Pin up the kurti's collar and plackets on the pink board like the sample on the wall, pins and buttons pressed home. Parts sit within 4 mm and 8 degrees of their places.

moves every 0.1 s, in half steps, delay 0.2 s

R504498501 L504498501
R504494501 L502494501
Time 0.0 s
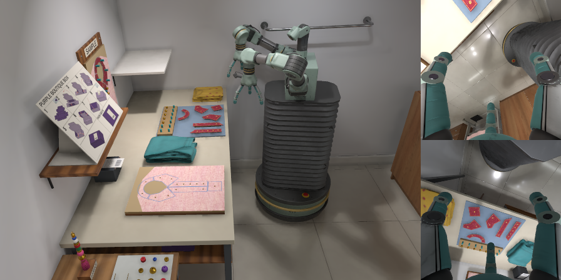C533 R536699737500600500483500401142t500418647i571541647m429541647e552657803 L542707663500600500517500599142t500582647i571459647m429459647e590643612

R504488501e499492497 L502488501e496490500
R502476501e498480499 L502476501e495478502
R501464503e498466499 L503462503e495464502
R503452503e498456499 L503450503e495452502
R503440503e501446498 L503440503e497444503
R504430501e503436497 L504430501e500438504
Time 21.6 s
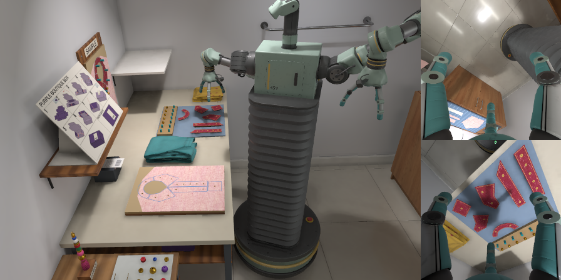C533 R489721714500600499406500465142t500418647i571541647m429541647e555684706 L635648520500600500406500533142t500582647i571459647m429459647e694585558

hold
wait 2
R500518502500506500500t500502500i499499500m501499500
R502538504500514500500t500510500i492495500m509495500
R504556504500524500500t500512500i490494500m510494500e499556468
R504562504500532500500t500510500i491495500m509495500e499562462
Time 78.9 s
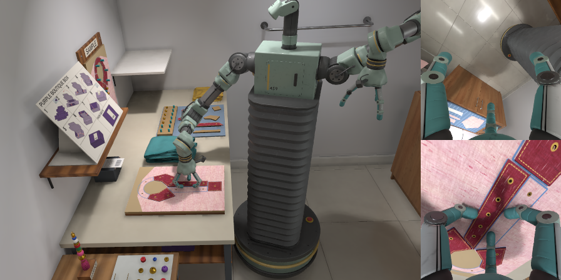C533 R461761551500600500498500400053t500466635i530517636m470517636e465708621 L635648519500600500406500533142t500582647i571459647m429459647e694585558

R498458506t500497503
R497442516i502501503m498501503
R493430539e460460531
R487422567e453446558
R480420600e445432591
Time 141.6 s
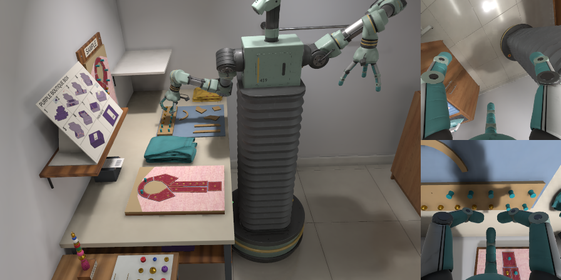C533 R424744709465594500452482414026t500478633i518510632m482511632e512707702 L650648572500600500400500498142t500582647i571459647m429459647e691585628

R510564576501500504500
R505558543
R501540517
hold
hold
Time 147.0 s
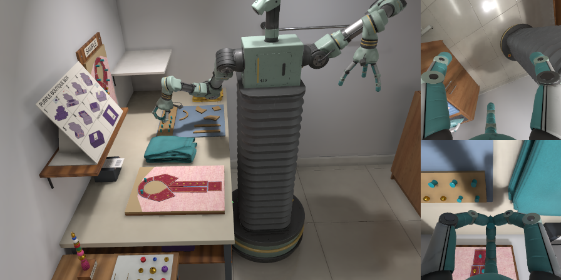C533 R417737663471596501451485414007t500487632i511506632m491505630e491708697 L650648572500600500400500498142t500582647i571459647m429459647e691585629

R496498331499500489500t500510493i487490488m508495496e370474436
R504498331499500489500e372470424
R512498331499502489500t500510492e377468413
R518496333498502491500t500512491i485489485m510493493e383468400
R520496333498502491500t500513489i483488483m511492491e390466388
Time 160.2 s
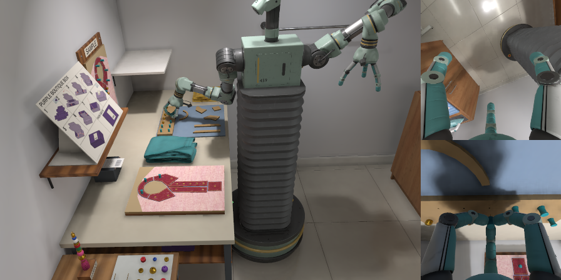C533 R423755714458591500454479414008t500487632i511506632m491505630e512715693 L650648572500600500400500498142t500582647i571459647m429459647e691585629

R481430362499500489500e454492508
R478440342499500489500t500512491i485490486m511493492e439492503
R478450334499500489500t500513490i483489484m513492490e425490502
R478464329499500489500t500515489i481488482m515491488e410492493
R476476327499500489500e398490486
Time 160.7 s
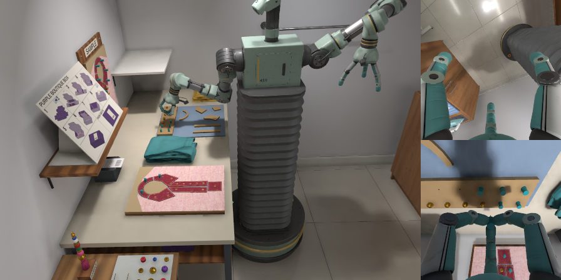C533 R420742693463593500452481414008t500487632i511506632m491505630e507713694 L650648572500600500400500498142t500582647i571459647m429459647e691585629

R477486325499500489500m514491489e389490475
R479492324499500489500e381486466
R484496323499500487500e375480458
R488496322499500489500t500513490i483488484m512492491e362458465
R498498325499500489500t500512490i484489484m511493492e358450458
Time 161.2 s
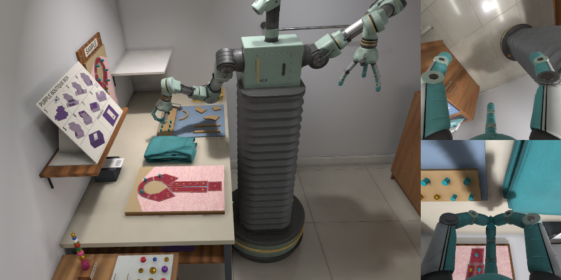C533 R416737658469595501452485414007t500487632i511506632m491505630e487712691 L650648572500600500400500498142t500582647i571459647m429459647e691585629

R512498327499502489500t500513490i483488483m512492491e362448444
R528500329499502487500t500514488i481487481m514491489e372456422
R538498330499502487500e380458404
R550496331499500489500m514491490e391460392
R558496333497500489500e403462381
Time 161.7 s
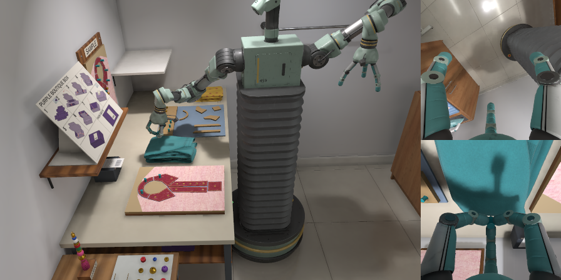C533 R416737623476597501450489414007t500487632i511506632m491505630e460703681 L649648572500600500400500498142t500582647i571459647m429459647e691585629

R565498337497500489500e416464370
R568504340497500489500e433474361
R566524348499500489500e464498357
R561546357499500489500e498528360
R553564378499500489500e530554378
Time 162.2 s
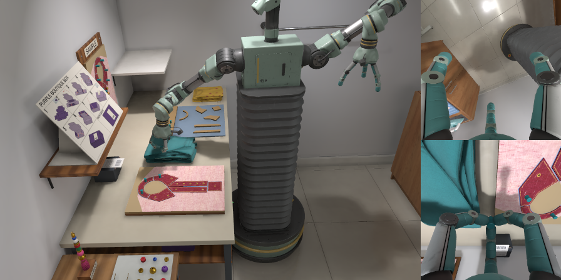C533 R428738586485599501450493414007t500487632i511506632m491505630e439695652 L649648572500600500400500498142t500582647i571459647m429459647e691585629

R545574399496500491500e553568401
R532574430498500493500e559566431
R522566458e555556459
R511550482t500515488i481487480m513491491e541540480
R506532493t500513489i483487482m511492493
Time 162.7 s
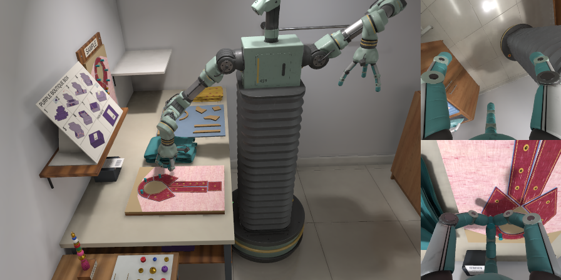C533 R437751565491600501449496414007t500487632i511506632m491505630e446706633 L649648572500600500400500498142t500582647i571459647m429459647e691585629

R502518501t500510492i487489487m507495497
R502508501498500499500m507495496
R499502502
R499500502i486490486
hold
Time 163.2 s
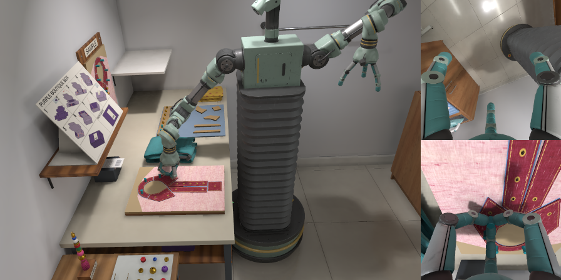C533 R438757563491600500449496414008t500487632i511506632m491505631e450709633 L649648572500600500400500498142t500582647i571459647m429459647e691585629

hold
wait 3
R503496503t501511491m506495497
hold
hold
hold
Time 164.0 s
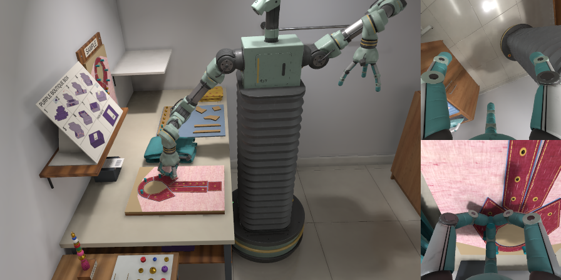C533 R438757563491600500449496414008t500487632i511506632m491505631e450709633 L649648572500600500400500498142t500582647i571459647m429459647e691585629

hold
R499500502
R499504504
R499508504
R499508502
R499508502
R499506502
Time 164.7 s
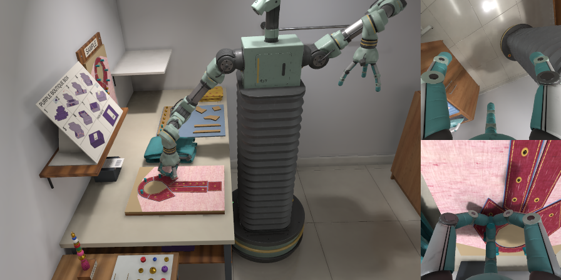C533 R438759564491600500449496414008t500487632i511506632m491505631e450710633 L649648572500600500400500498142t500582647i571459647m429459647e691585629

hold
hold
Rt501513490i484488484m508494495
Rt501514488i482487481m510493493
Rt501515487i481486479m512492491
Rt501515487m512492492
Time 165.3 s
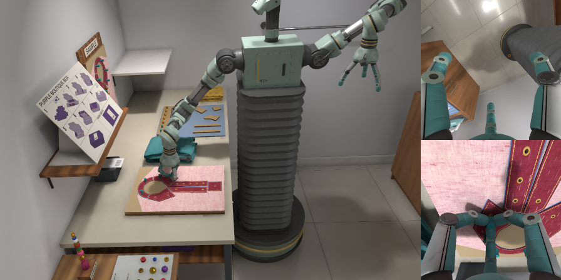C533 R438759564491600500449495414007t500487631i511506632m491505631e451710633 L649648572500600500400500498142t500582647i571459647m429459647e691585629

R499506502t501515487
R499514502t501515487
R499522502
R499528502
R499530502
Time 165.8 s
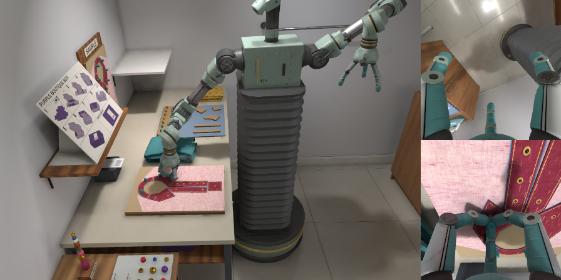C533 R438760564491600500449495414007t500487631i511506631m491505631e451711633 L650648572500600500400500498142t500582647i571459647m429459647e691585629

R499532502
R501528502t500514491i481490484m517491484e519516497
hold
hold
hold
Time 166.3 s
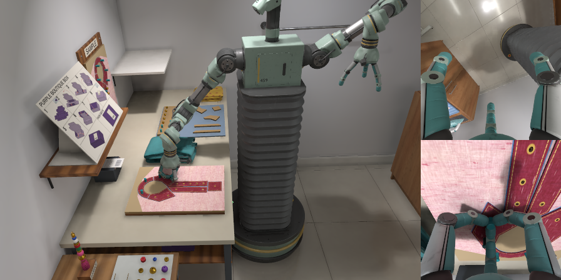C533 R438762564490600499449494414008t500487630i511506630m491505630e453712633 L650648572500600500400500498142t500582647i571459647m429459647e691585628

hold
hold
R499512502
R499500502t500511494i485492490m513493490
R499494502t500504498i494497497m505497497
R499492502t500499500i500501500m499500500
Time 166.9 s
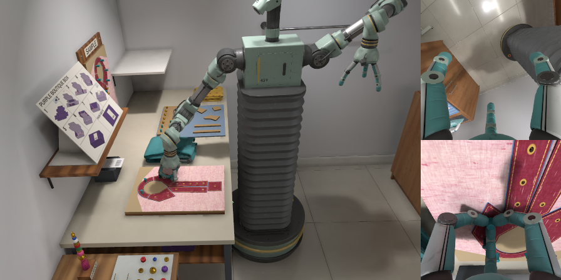C533 R438762564491600499449495414008t500487630i511506630m491505630e453712633 L650648572500600500400500498142t500582647i571459647m429459647e691585628

R501490502t500498500i502501500m498501500
R501484502t500497499i503502499m497502500
R501470502t500496499i503502499m497502500
R501454504t500495501i504503501m494504501
R497440510t500496502i504503502m494504502
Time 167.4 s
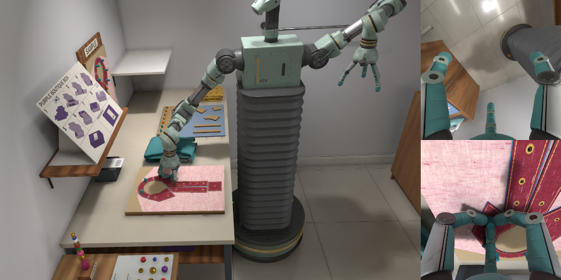C533 R438761564491600500449496414013t500484630i513507630m489506630e452711633 L649648572500600500400500498142t500582647i571459647m429459647e691585629

R492430521499500502500t500498502i503502502e459460513
R484420543501500504500t500499502i502502502e450448536
R475414568500500506500m498501501e444438559
R464416598500500506500e448432587
R457424621500500506500e463440610
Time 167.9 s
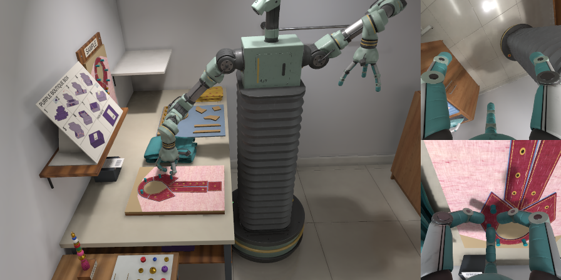C533 R437751566490600500449495414025t500479632i518510632m483510632e446705635 L649648572500600500400500498142t500582647i571459647m429459647e691585629

R451446638502500509500e494464625
R445466649502500509500e527492632
R444486655501500511500e556516632
R443492658501500511500e576528628
R446496661501500511500e590532617
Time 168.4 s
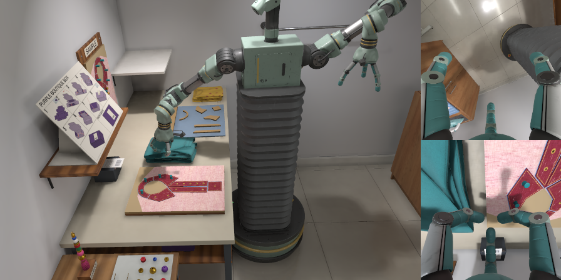C533 R427737592485599500449492414026t500479633i518511632m481510632e443697662 L649648572500600500400500498142t500582647i571459647m429459647e691585629

R451498665501500511500e599534605
R461498668501500511500e608534595
R472500671503500511500e615534585
R485498670503500511500e621532574
R497498672503500511500e625528564
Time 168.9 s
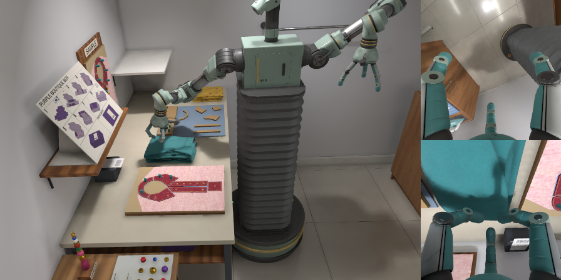C533 R418737620479598499450488414026t500479633i518511632m481510632e458702680 L649648572500600500400500498142t500582647i571459647m429459647e691585629

R510498671501500511500e629526557
R521500670502500509500e631520550
R527502670502500509500e628516538
R529504668502500509500e625514529
R532518665501500511500e621518513
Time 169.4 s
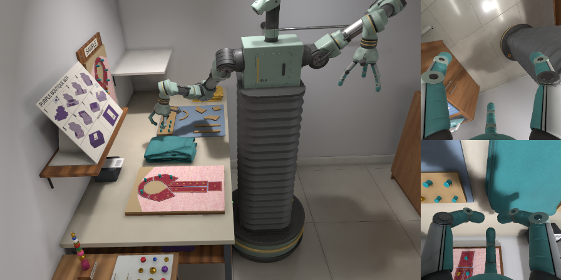C533 R417737656472596500451485414026t500479633i518511632m481510632e488709695 L649648572500600500400500498142t500582647i571459647m429459647e691585628

R531532661501500511500e612522501
R530552650501500511500e600524485
R527566639502500509500e584524476
R522576612502500509500e563526468
R518580584
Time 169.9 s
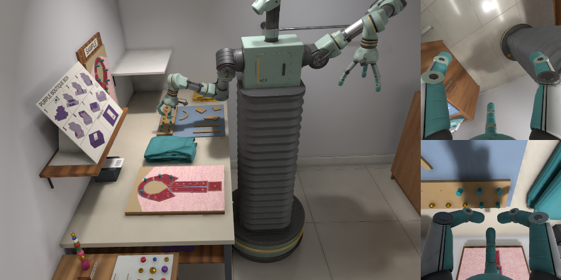C533 R423742688466594499452482414026t500479633i518511632m481510632e509712696 L650648572500600500400500498142t500582647i571459647m429459647e691585629

R511574551
R505560526
R501538511
hold
hold
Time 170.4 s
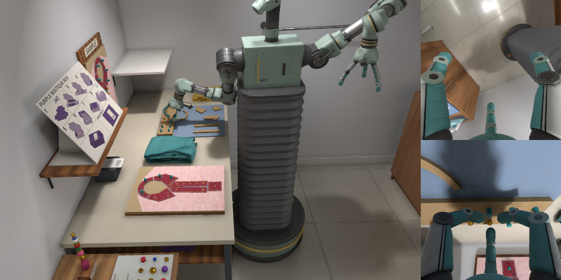C533 R426755702463593500453481414026t500479633i518511632m481510632e515716691 L650648572500600500400500498142t500582647i571459647m429459647e691585628

hold
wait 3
R498500501
R496500499
hold
hold
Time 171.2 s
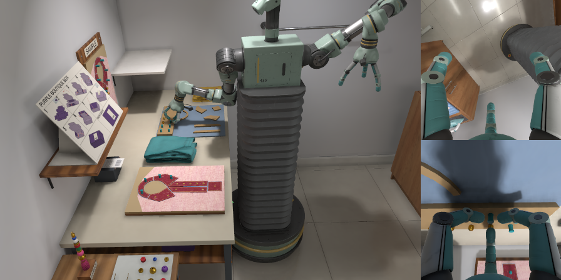C533 R426758702463593500452481414026t500479633i518511632m481510632e515716690 L650648572500600500400500498142t500582647i571459647m429459647e691585629

hold
R487510501
R479518502
R477524502e479512486
R483522501t500505500i497498500m503498500
Rt500506500i492495500m509495500
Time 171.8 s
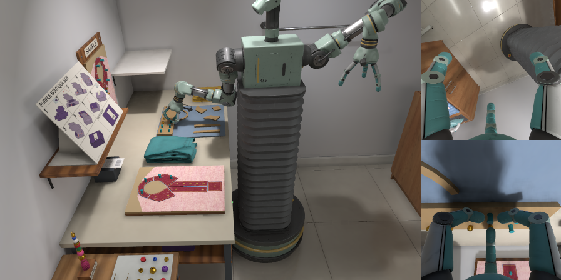C533 R424760702463593500452481414026t500479633i518511632m481510632e513717689 L650648572500600500400500498142t500582647i571459647m429459647e691585629

Ri496497500
Rt500504500i496497500m504498500
Rt500503500i497498500m503499500
Rt500504500
Rt500500499i498499498m503498498
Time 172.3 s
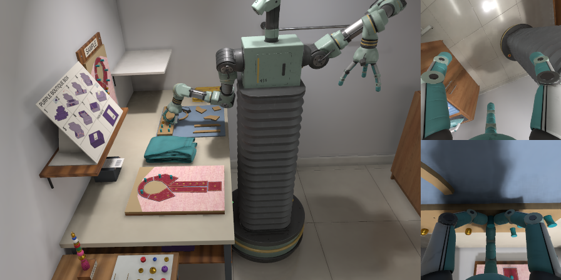C533 R422762702463593500453481414012t500486633i512507633m489506633e512718688 L650648572500600500400500498142t500582647i571459647m429459647e691585629

Rt500502497i496497496m505497496
Rt500504496i493496494m507495494
R498494501m506497496
R498486501501500502500i494497496m505497497
R499476502500500506500
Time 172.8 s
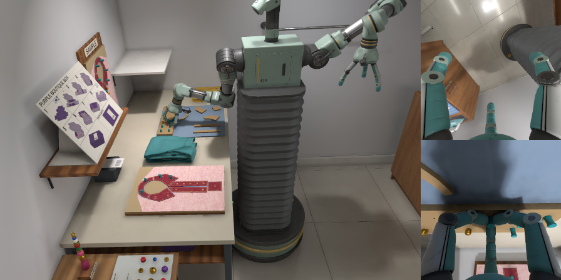C533 R423762702463593500452481414009t500486632i512506632m491505631e512718688 L650648572500600500400500498142t500582647i571459647m429459647e691585629

R500472500501500511500
R500476500
hold
hold
hold
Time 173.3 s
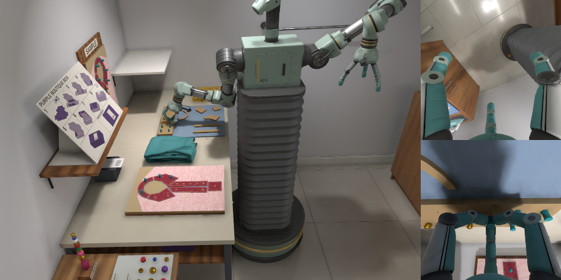C533 R423758702459591501453480414009t500486632i511506632m491505631e514718689 L650648572500600500400500498142t500582647i571459647m429459647e691585629

hold
R499480498t500508495i489493491m509495493
R497458489t500513491i482489485m515491487
R493434467499500498500t500514489i481488482m517490485e484486518
R488422438499500496500m516490486e470486518
